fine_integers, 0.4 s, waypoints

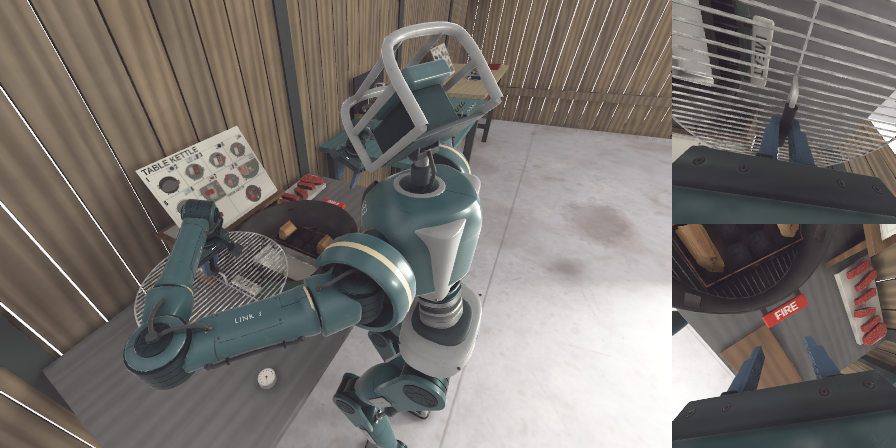R 389 -307 305, 30 0 -95, 92 -26 29, 57. L 493 245 297, 30 1 -95, 0 100 1, 14. Base. Camera -122 529 856, 45 -65 -61, -85 -52 -7
38932,-30698,30452,23300,17867,3551,5729,49297,24526,29689,41,28344,100,1366,0,0,0

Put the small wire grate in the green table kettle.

38894,-30721,30490,23302,17868,3561,5729,45400,9527,29578,327,28288,21,105,-4,-6,1
